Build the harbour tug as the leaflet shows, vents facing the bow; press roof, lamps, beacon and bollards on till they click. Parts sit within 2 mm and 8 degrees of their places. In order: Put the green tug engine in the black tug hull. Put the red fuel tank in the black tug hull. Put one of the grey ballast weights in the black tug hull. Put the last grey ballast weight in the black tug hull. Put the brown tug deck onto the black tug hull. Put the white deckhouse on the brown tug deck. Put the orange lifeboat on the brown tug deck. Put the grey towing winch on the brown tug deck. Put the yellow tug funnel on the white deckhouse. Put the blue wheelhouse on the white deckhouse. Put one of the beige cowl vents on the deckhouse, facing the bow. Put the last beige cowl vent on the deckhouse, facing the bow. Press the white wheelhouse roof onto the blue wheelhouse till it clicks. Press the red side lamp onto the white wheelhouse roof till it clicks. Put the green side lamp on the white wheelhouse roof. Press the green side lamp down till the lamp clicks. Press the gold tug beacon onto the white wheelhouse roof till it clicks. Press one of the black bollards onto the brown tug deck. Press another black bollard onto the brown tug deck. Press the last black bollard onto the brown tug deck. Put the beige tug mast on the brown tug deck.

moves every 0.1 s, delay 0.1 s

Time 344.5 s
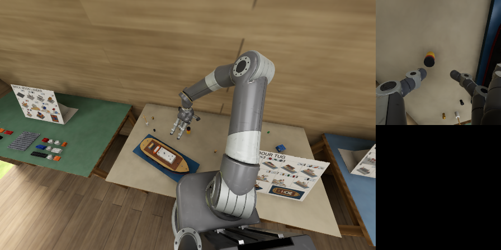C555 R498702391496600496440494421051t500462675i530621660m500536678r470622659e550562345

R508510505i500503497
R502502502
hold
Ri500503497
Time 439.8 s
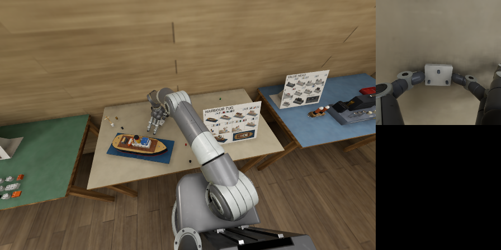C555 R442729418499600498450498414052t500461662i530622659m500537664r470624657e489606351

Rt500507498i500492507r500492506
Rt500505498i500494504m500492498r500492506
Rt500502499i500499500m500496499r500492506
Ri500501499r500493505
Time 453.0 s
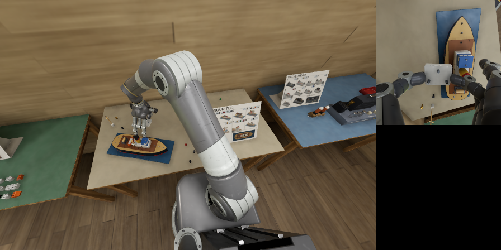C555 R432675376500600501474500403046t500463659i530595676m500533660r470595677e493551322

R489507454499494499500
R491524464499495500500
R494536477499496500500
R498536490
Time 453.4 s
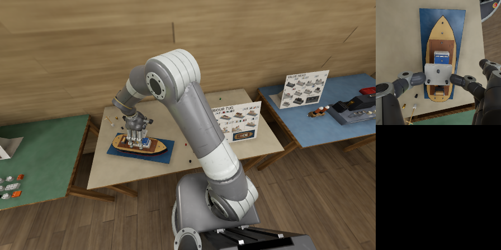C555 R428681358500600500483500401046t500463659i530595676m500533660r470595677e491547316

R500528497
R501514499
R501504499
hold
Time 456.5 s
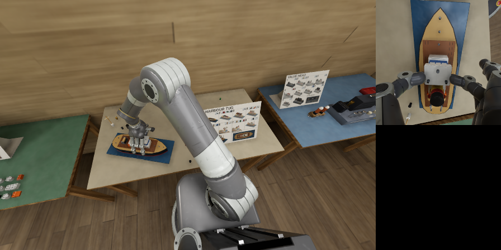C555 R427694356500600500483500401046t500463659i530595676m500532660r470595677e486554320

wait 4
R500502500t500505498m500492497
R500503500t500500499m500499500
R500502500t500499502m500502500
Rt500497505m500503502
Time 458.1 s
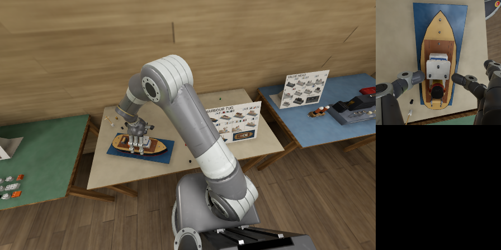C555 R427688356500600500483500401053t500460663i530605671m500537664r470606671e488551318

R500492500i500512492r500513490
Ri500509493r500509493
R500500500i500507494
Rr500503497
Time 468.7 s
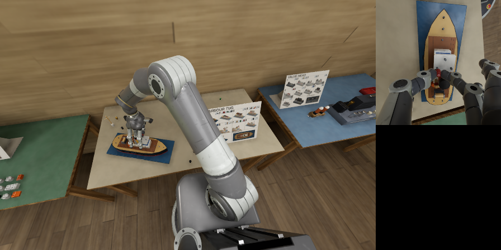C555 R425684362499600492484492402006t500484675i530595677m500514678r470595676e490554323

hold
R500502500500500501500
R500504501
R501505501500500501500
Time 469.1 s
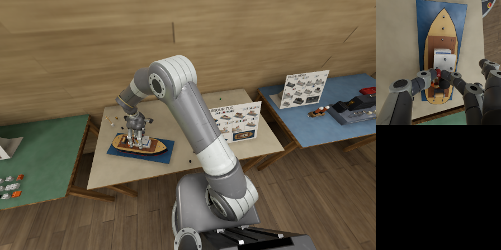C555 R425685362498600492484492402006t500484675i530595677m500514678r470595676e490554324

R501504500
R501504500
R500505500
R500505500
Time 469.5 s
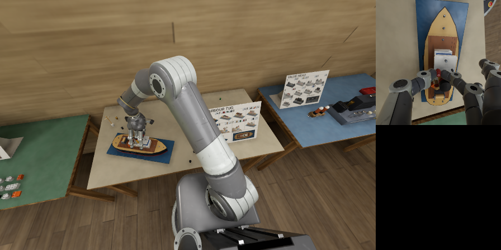C555 R425687362498600492484492402006t500484675i530595677m500514678r470595676e490555324

R500505500
hold
hold
hold
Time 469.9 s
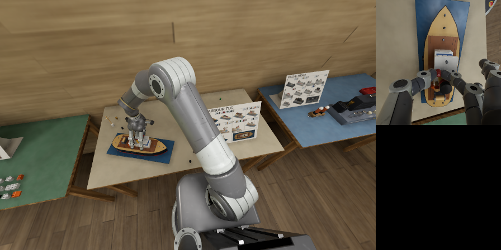C555 R425689362498600492484492402006t500484675i530595677m500514678r470595676e490556325

hold
hold
R500500499
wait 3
R501501500
R500503500
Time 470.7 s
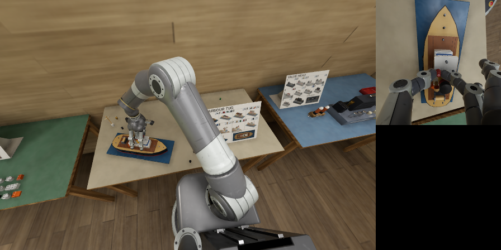C555 R425689362498600492484492402006t500484675i530595677m500514678r470595676e490556325

R500505500
R500506499
R501505499
R501504499
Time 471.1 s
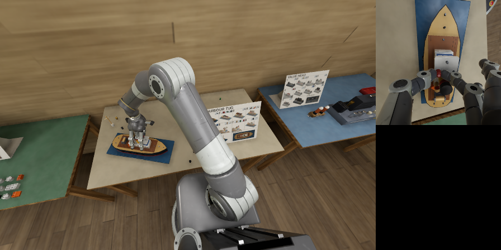C555 R425690362497600492484492402006t500485675i530595677m500514677r470595676e489556325

R501502499
R501500499
R501498499
R500497499
R500497500
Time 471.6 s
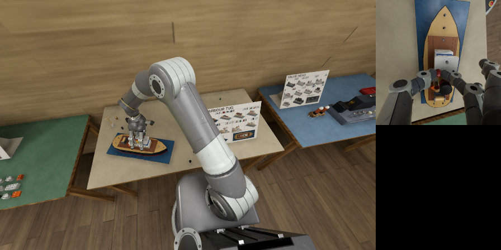C555 R425689362498600492484492402006t500485675i530595677m500514678r470595676e490556325

R500497500
hold
hold
hold
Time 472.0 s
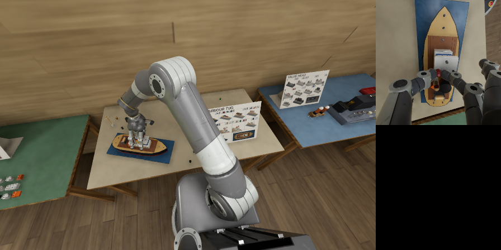C555 R425688362498600492484492402006t500485675i530595677m500514678r470595676e490555325

R500501500t500506498m500489496
R500503500t500499500m500499500
Rt500498500m500501500
Rt500498500m500503500
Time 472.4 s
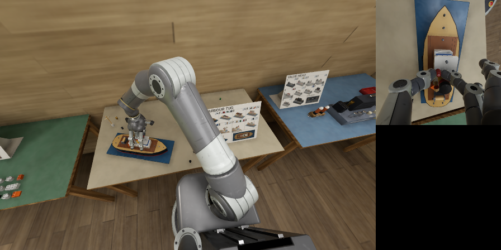C555 R425689362498600492484492402009t500483675i530595677m500515678r470595676e490556325

Rt500497500m500504500
hold
R500496500
R500492500i500509496r500508496
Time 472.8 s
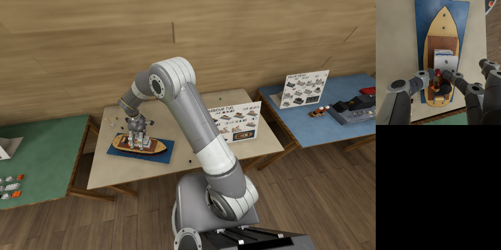C555 R425689362498600492484492402015t500480676i530595677m500519678r470595676e490556325

R501487500t500498500i500517491m500501500r500517491
R501484500i500517490r500519489
R500482501t500498500i500514491r500515490
R500482500i500512491r500510493
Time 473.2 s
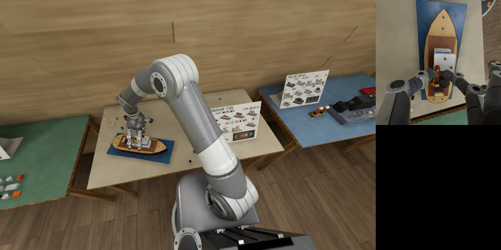C555 R425683362497600492484492402018t500479676i530611668m500520678r470612668e491553323

R500483500i500511491r500510492
R500485500i500506495r500508493
R500492500i500505496
Ri500505496
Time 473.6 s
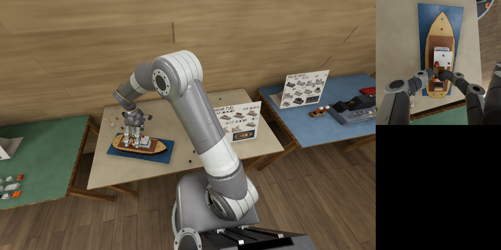C555 R425676362497600492484492402019t500478676i530620661m500520678r470622660e493550321

R500500500r500504497
hold
Ri500502498r500502498 B501500500
Ri500501499r500501499 B508500495
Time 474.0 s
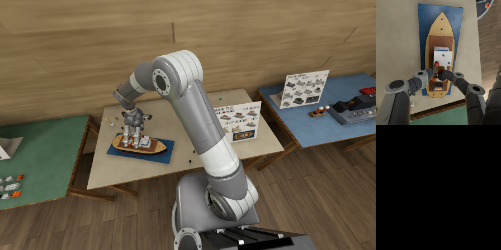C555 R425676362498600492484492402019t500478676i530624658m500520678r470624657e494550321

B521500485
R500501502499500500500 B536499471
R502502505 B547498459
B554497456
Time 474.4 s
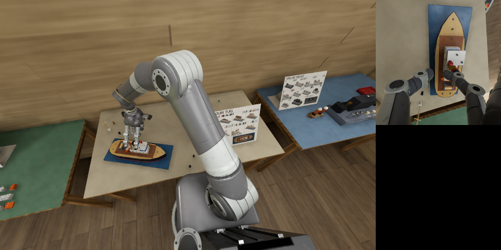C555 R426676362498600492484492402019t500478676i530625657m500520678r470625657e493550318

B556496455
B555496458
B548497464
B538497473
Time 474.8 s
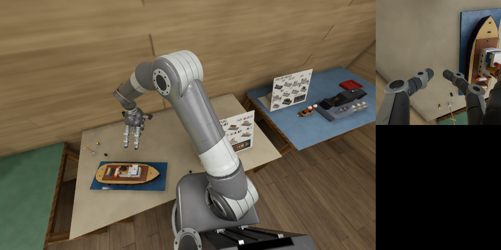C555 R426676362498600491484491402019t500478676i530625657m500520678r470625657e493550318

B524498482
R499498497 B510498494
hold
hold
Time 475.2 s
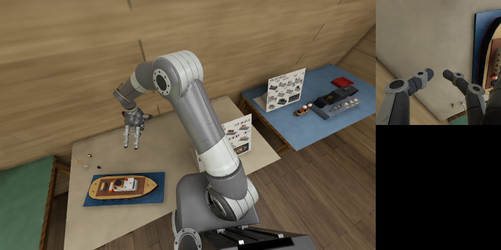C555 R425676362497600491484491402019t500478676i530625657m500520678r470625657e494550321

hold
hold
hold
R501499500t500499500m500501500 B500500500
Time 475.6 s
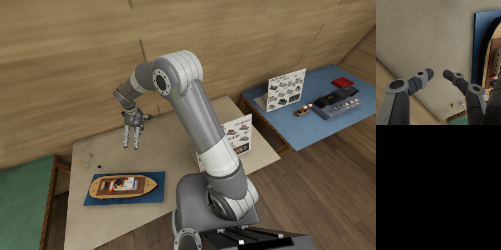C555 R425676362497600491484491402019t500478676i530625657m500520678r470625657e494550321

R506499504t500495500m500505500
R512500509
R521502515500502500500
R529505521500505500500
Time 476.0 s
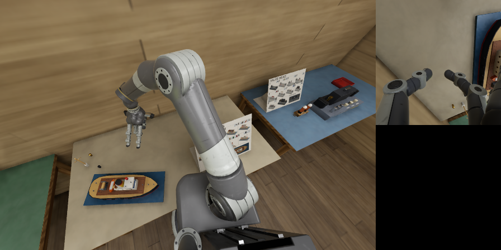C555 R429676364497600492484491402026t500474676i530625657m500524678r470625657e495550322

R537509528500508500500
R543512532500511500500
R546513533500514500500
R545513533500516500500
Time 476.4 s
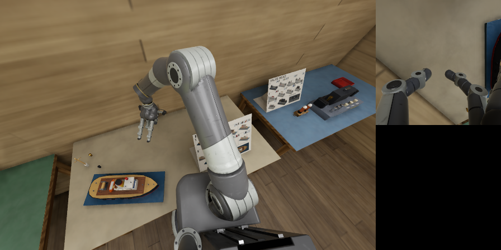C555 R446680377496600492470491405029t500473676i530625657m500525678r470625657e502550326

R545513533500518500500
R544513532500519500500
R543513531500519499500e511507512
R542513531501519499500e510508512
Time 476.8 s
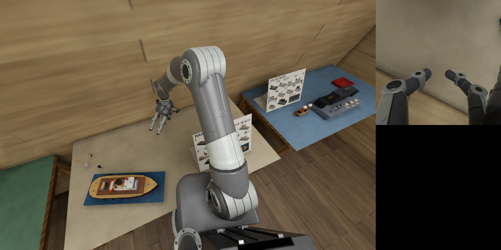C555 R465686391494600493445491417029t500473676i530625657m500525678r470625657e510552333

R542514531501519500500e512510513
R543514531500520500500
R542513531500520500500
R542513531501520500500
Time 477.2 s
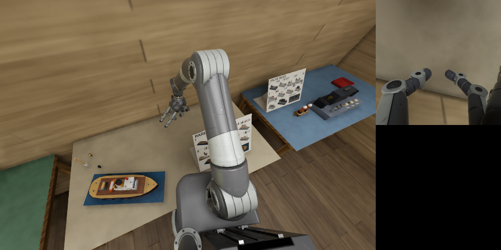C555 R484692405493600495422491438029t500473676i530625657m500525678r470625657e515557339

R542514531501520499500
R542514531500520499500
R542515531500519500500
R543515532501518500500
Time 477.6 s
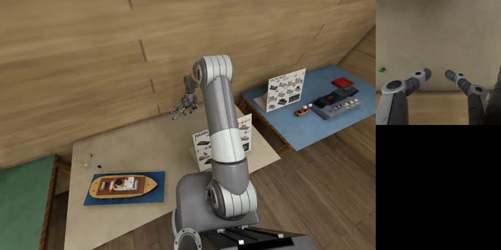C555 R503698419493600497407492464029t500473676i530625657m500525678r470625657e521565346

R544516532501518500500
R543517532501517500500
R543518533501515499500
R543519534501514499500
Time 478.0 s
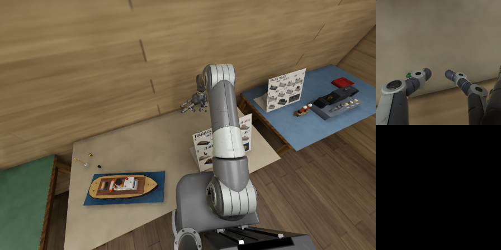C555 R522706434492600499401492491029t500473676i530625657m500525678r470625657e529576354

R541520532501511500500
R537520528501507500500
R527519522501503500500
R516517515
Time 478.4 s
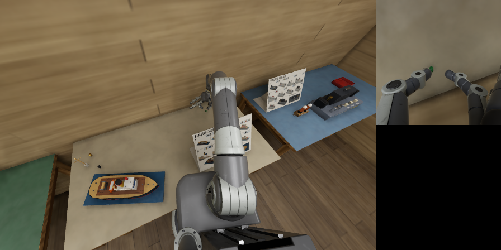C555 R539714447492600500400492505029t500473676i530625657m500525678r470625657e537594361

R506510507
R502503502
hold
hold
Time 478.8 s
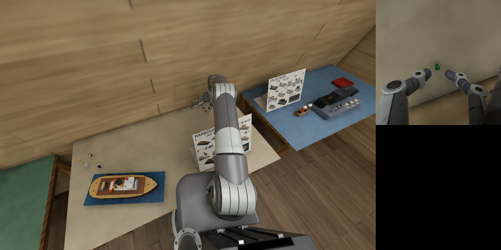C555 R542718450492600500400492505029t500473676i530625657m500525678r470625657e539603362

R500504500
R499509500
R500512500
R500511501
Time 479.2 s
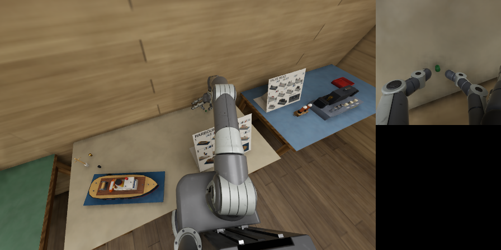C555 R541721450492600500400492505029t500473676i530625657m500525678r470625657e539604363

R500510501
R500509500
R500506500
R500504500
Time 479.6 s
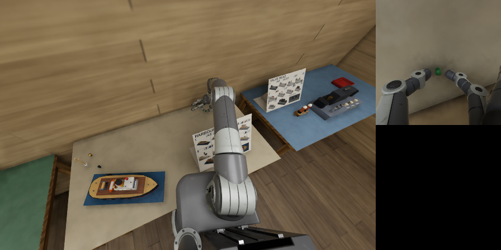C555 R542725450492600500400492505029t500473676i530625657m500525678r470625657e540608363

hold
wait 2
Rt500504500m500494499
hold
Rt500504500m500494500
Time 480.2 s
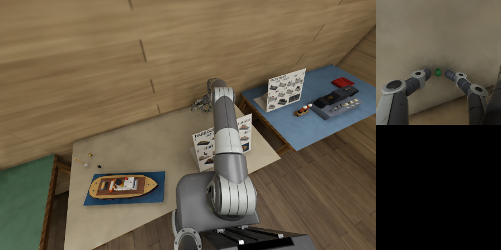C555 R542725450492600501400492505027t500473676i530625657m500524678r470625657e540609363

Rt500504500m500496500
Rt500504500m500496500
Rt500504500m500495500
Rt500504500m500495500
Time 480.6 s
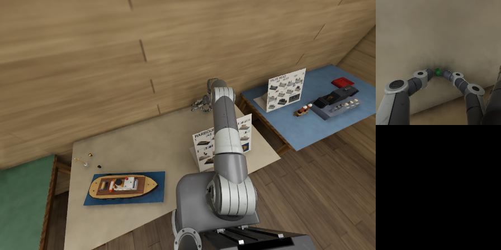C555 R542726450492600501400492505016t500478676i530625657m500518678r470625657e540609363

Rt500504500m500495500
R500497500t500504500m500495500
R500493500t500504499i500498501m500493497r500498502
R500489500t500509496i500494505m500485493r500493506
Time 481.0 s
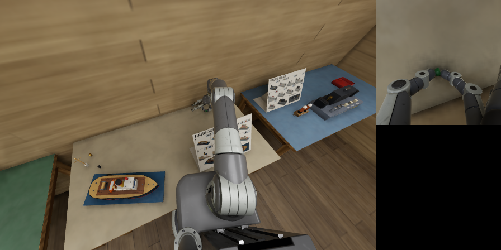C555 R542725450492600501400492505009t500481676i530625657m500514679r470625657e540609363

R500487500t500513494i500493506m500478489
R500486500i500492506m500480490r500492506
R500485499t500514494i500492506m500479490r500492506
R500486500t500513495i500492506r500492506e495491499
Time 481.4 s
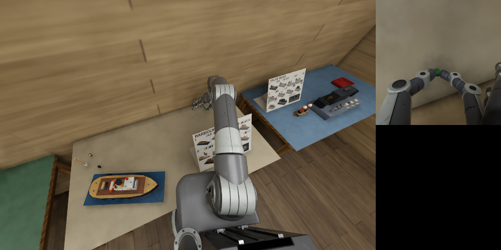C555 R542720450492600501400492505006t500483675i530618663m500513678r470618663e540604363

R500488500i500492505r500492505e495494500
Ri500492505r500492505e498497500
R500498500i500492505r500492505
Ri500492505r500492505
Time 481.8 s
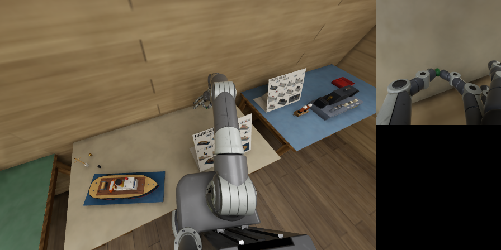C555 R542715450492600501400492505006t500483675i530608669m500513678r470608669e538601362

Ri500492505r500492505
R500499499
R497495496
R493490491
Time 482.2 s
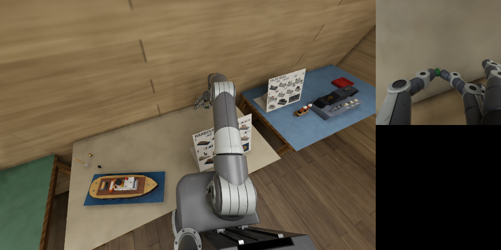C555 R541715450492600501400492505006t500483675i530599675m500513678r470599675e538601362

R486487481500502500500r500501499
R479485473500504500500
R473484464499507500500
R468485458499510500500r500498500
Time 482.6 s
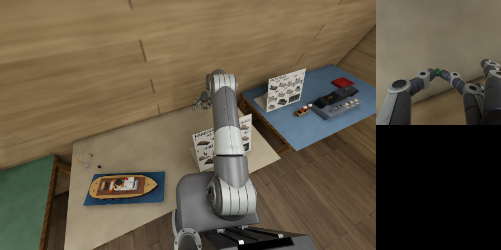C555 R536710442492600501401492508006t500483675i530598676m500513678r470599675e535587359

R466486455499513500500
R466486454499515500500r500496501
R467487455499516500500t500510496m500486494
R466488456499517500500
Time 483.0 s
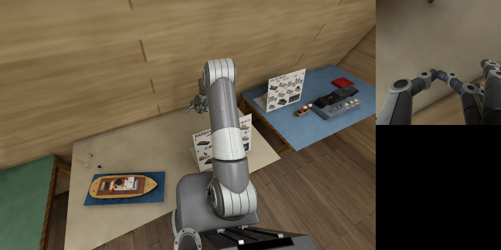C555 R521704423493600503404492527000t500487674i530598676m500505674r470596675e525568349

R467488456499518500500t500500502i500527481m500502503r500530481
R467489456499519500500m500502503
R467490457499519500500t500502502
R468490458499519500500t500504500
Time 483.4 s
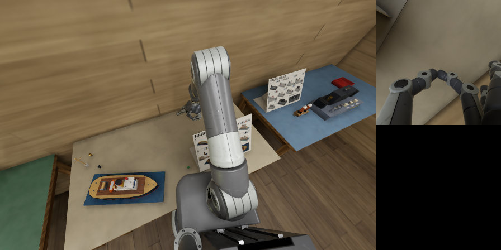C555 R507698404493600505415492552000t500486675i530616664m500507677r470617664e514554336

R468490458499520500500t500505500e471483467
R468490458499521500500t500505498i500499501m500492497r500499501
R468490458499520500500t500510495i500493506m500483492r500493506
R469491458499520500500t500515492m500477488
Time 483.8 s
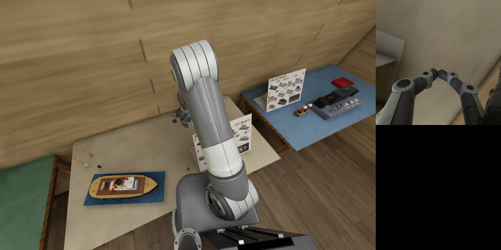C555 R492694385495600507436492576000t500488676i530624657m500508678r470624657e502546322

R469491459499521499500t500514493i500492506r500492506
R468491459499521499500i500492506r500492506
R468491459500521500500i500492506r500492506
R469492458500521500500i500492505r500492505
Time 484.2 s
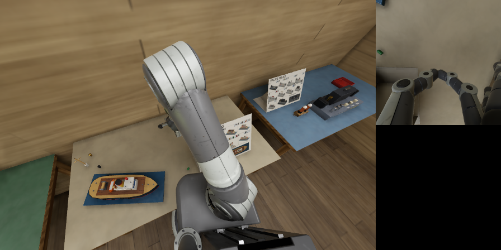C555 R478689367497600507463492593000t500489675i530615664m500506677r470615665e493540305

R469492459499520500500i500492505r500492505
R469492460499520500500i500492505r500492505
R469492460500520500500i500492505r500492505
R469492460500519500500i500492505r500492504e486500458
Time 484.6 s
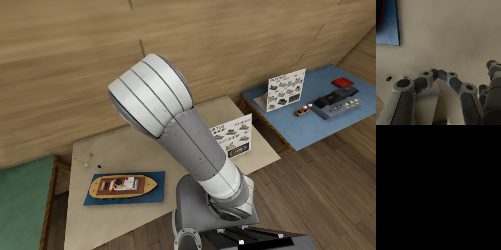C555 R465686348499600508494492600000t500489675i530606671m500506677r470606671e486538287

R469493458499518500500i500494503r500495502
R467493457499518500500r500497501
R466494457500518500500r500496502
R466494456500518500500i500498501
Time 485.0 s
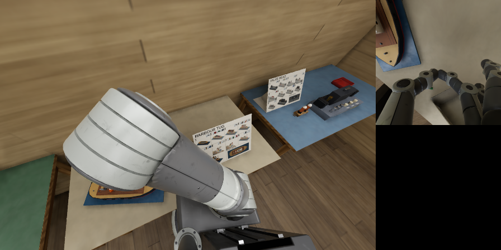C555 R451683330501600507523492597000t500489675i530598675m500506677r470598675e481538269

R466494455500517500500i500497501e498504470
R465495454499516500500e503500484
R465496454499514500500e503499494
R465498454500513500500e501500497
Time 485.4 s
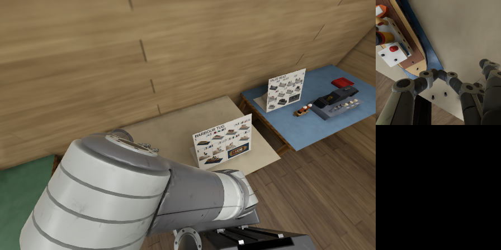C555 R435680310503600507548492587000t500489675i530595676m500506677r470595677e480539256

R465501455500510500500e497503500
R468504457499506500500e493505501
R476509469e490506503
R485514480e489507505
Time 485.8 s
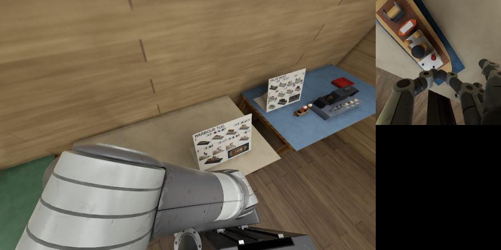C555 R420680290505600507560492579000t500489675i530594676m500506677r470595677e479541255

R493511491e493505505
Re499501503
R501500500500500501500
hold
